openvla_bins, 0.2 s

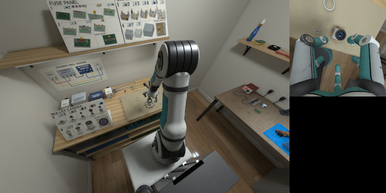R 60 7 926, -4 40 91, 98 20 -5, 89, tips 0 -53 146, 50 -16 146, 31 43 146, -31 42 146, -50 -16 146. Base. Camera 952, 0 -63 -77

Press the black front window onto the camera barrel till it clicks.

128 129 122 132 127 128 145 128 128 128 128 128 128 128 128 128 128 128 128 128 128 128 128 128 128
